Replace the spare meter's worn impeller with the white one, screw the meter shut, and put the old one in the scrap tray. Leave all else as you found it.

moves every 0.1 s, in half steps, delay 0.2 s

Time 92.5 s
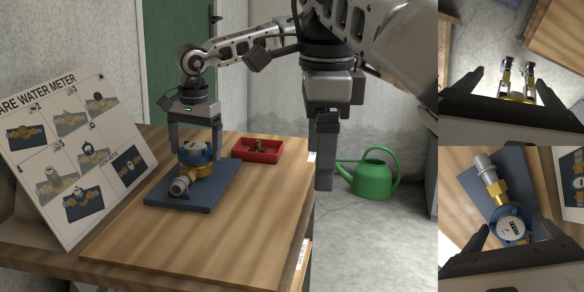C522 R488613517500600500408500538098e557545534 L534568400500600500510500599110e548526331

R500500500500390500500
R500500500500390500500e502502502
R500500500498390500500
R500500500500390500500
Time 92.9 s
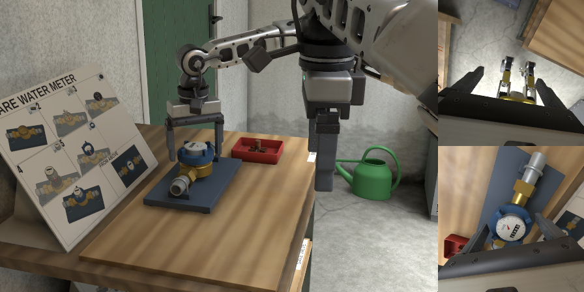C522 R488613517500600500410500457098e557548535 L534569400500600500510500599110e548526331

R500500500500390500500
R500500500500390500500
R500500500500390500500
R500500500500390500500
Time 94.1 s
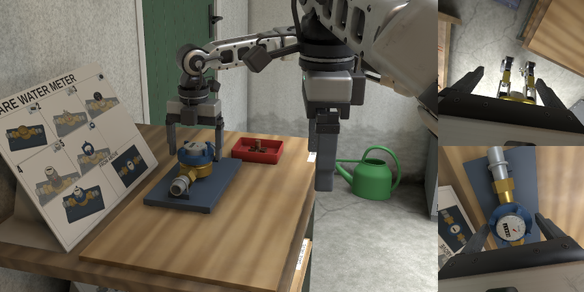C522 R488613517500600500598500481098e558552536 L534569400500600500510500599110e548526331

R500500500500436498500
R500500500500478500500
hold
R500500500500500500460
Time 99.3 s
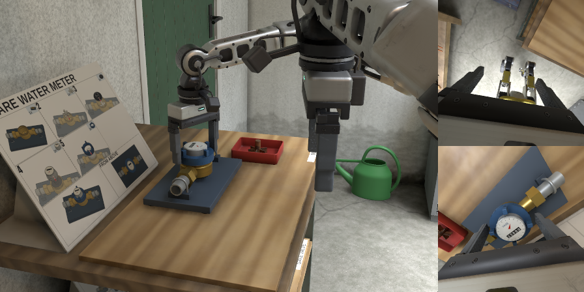C522 R488613517500600500435500424098e557549535 L534569400500600500510500599110e548527331

R500500500500390500500
R500500500500390500500e500500500
R500500498500390500500
R500500498500390500500
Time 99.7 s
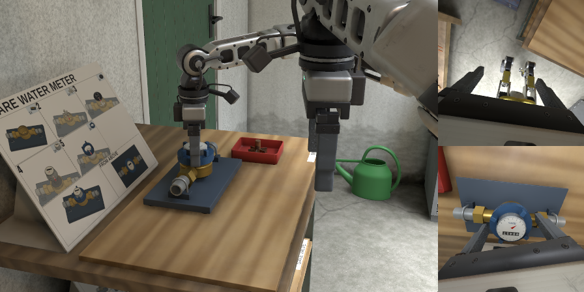C522 R488613517500600500513500401098e558551536 L534569400500600500510500599110e548526331

R500500500500390500500
R500500502500390500500
R500500500500390500500
R500500500500390500500
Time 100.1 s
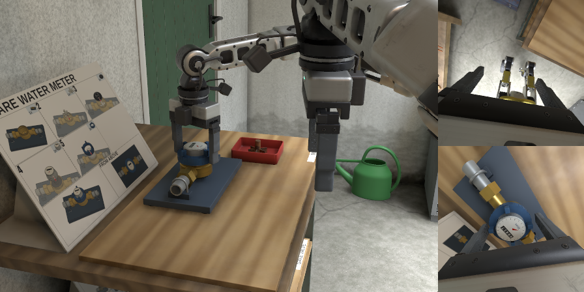C522 R488613517500600500582500443098e558552536 L534569400500600500510500599110e548526331

R500500500500390500500e500500500
R500500500500398500500
R500500500500436500500
hold
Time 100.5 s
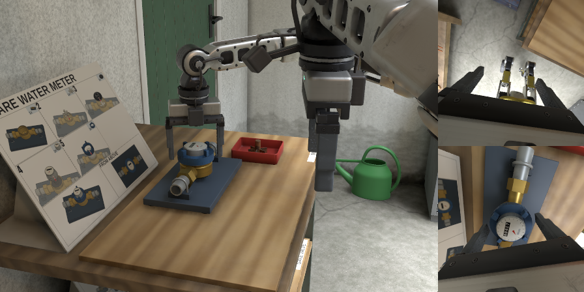C522 R488613517500600500597500523098e558553536 L534569400500600500510500599110e548526331

hold
R500500500500500500460
R500500500500500500460
R500500500500500500460
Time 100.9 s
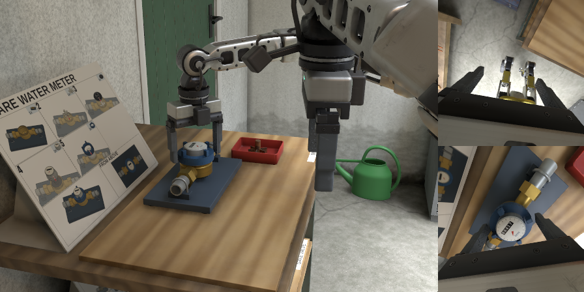C522 R488613517500600500587500550098e558553537 L534569400500600500510500599110e548526331

R498500500500502500490
R498500500500508500490
R500500500500546500490
R500500500500588500500
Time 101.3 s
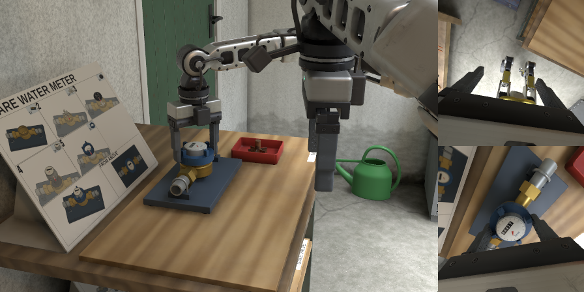C522 R488613517500600500587500549081e558553536 L534569400500600500510500599110e548526331

R500500500500608500500
R500500500500610500500e496490496
R500500500500610500500
R500500500500610500500
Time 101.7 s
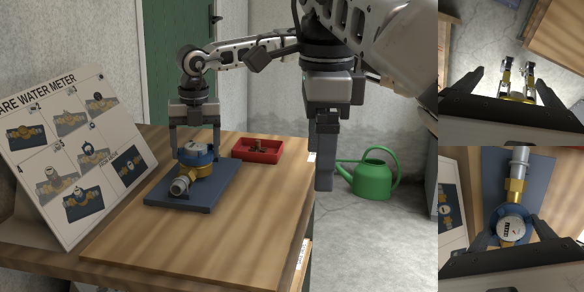C522 R488613517500600500600500496081e558553536 L534569400500600500510500599110e548526331

R500500500500610500500
R500500500500610500500
R500500500500610500500e502490498
R500500500500610500500
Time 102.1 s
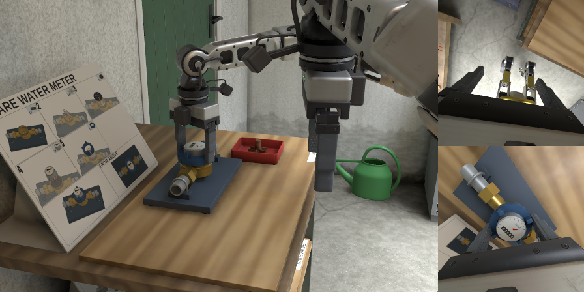C522 R488613517500600500564500423081e558552536 L534569400500600500510500599110e548526331

R500500500500610500500
R502500498500610500500
R502500498500610500500
R502500498500610500500e498488496
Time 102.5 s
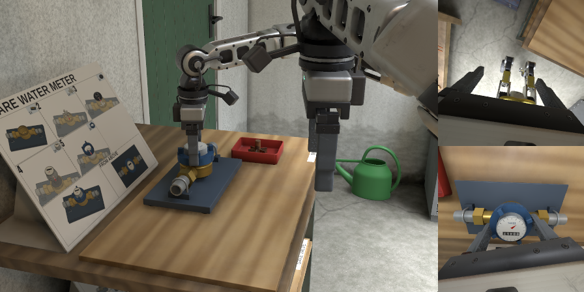C522 R488613517500600500486500401081e557550535 L534569400500600500510500599110e548526331

R500500498500610500500
R500500498500610500500
R500500498500610500500
R500500498500610500500
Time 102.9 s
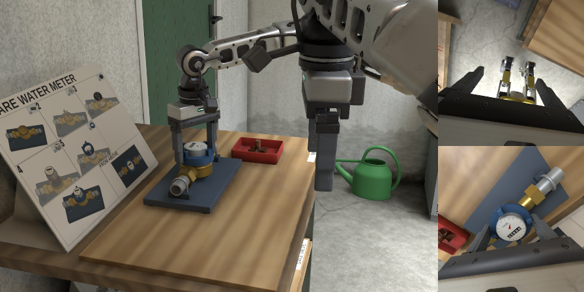C522 R488613517500600500417500444081e558548535 L534569400500600500510500599110e548526331

R500500498500610500500e498486494
R500500498500610500500
R500500498500610500500
R500500498500602500500
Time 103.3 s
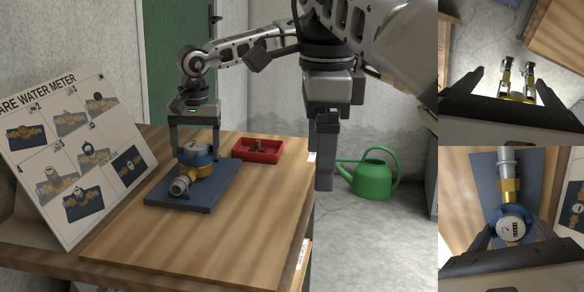C522 R488613517500600500403500524081e557546534 L534568400500600500510500599110e548526331

R498500498500564500500
hold
hold
R498500498500500500500
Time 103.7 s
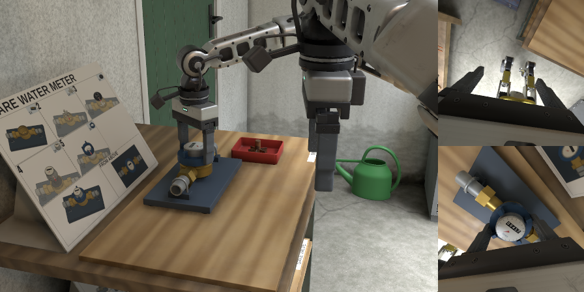C522 R488613517500600500438500579081e557545534 L534569400500600500510500599110e548526331

hold
R498500498500500500517
hold
hold
hold
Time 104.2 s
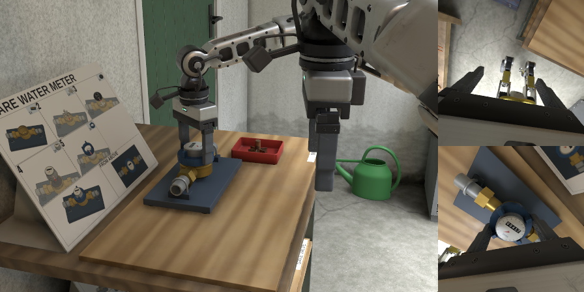C522 R488613517500600500442500581095e557545533 L534569400500600500510500599110e548526331

R502500502500492500500
R502500502500452500500
R500500500500412500500
R500502500500394500500
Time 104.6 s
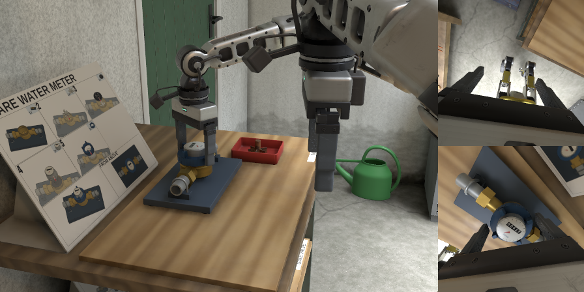C522 R488613517500600500436500577098e557545533 L534569400500600500510500599110e548526331

R500500500500390500500
R500500500500390500500e500506502
R500500500500390500500
R498498500500390500500
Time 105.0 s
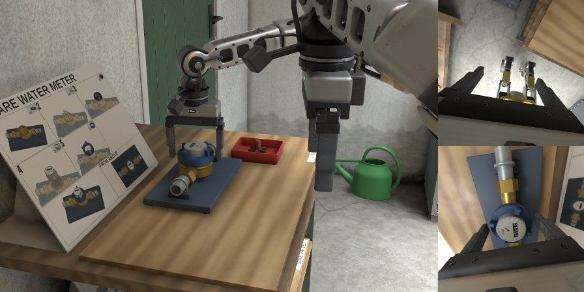C522 R488614517500600500400500508098e557547535 L534569400500600500510500599110e548526331

R500500500500390500500
R500500500500390500500
R500500500500390500500e498502500
R500500500500390500500
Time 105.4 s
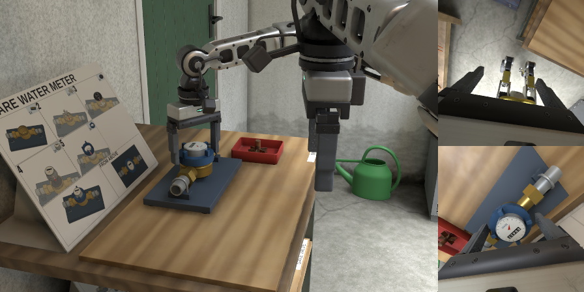C522 R488613517500600500427500431098e557549535 L534569400500600500510500599110e548526331

R500500500500390500500
R500502502500390500500
R500500500500390500500
R500500500500390500500
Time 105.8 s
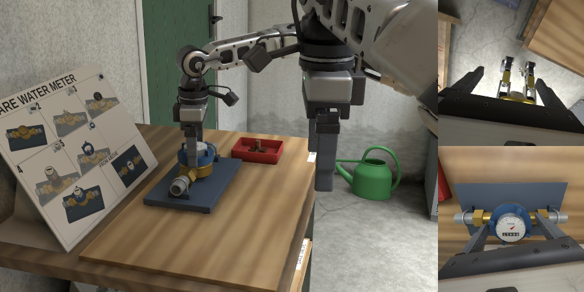C522 R488613517500600500502500400098e558550535 L534569400500600500510500599110e548526331

R500500500500390500500e498502500
R500500500500390500500
R500500500500390500500
R500500500500390500500
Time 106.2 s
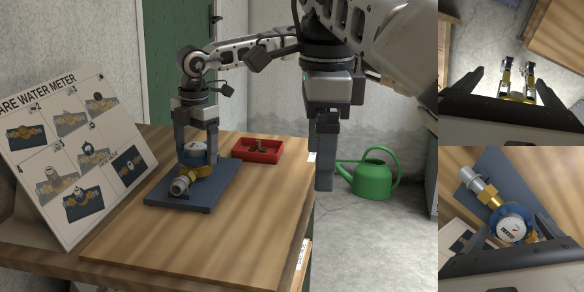C522 R488614517500600500569500427098e558552536 L534569400500600500510500599110e548526331

R500500500500398500500
R500500500500436500500
hold
hold
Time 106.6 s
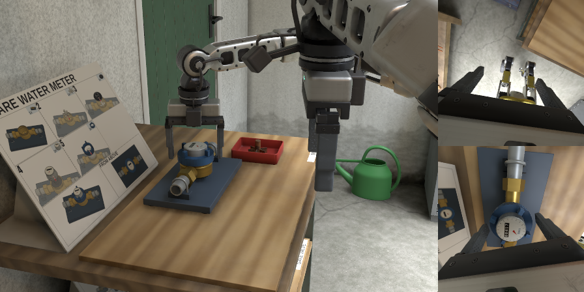C522 R488613517499600500600501506098e558553537 L534569400500600500510500599110e548526331

R500500500500500498460
R500500500500500500460
R500500500500500500460
R500500500500500500490
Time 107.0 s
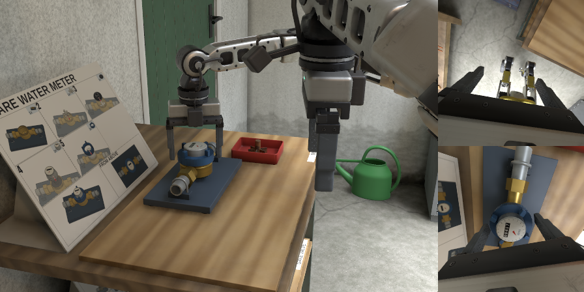C522 R488613517500600500599500510081e558553536 L534569400500600500510500599110e548526331

R500500500500508500490
R500500500500544500490e500492498
R500500500500584500500
R500500500500602500500
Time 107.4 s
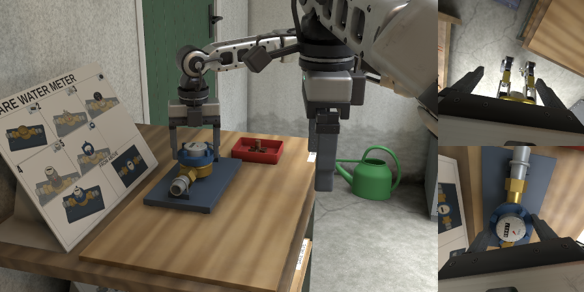C522 R488613517500600500600500503081e558553536 L534569400500600500510500599110e548526331

R500500500500604500500
R500500500500604500500
R500500500500604500500e500490498
R500500500500604500500
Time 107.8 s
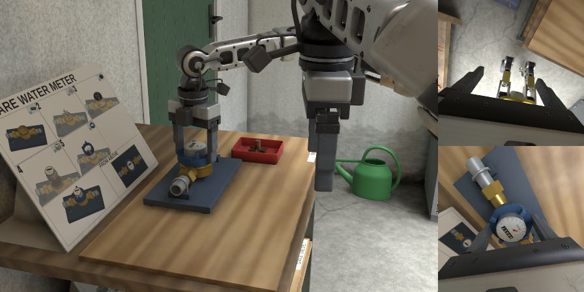C522 R488614517500600500581500441081e558552536 L534569400500600500510500599110e548526331

R500500500500604500500
R500500500500604500500
R500500498500604500500
R500500498500604500500e500488496
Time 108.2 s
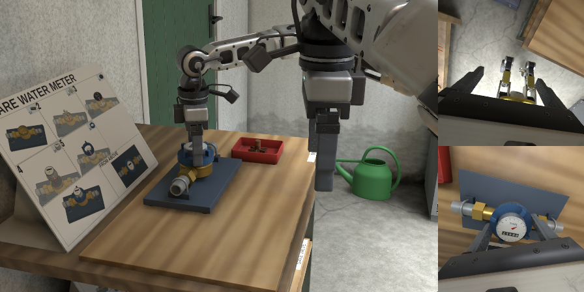C522 R488614517500600500506500400081e558551536 L534569400500600500510500599110e548526331

R500500498500604500500
R500500498500604500500
R500500498500604500500
R500500498500604500500
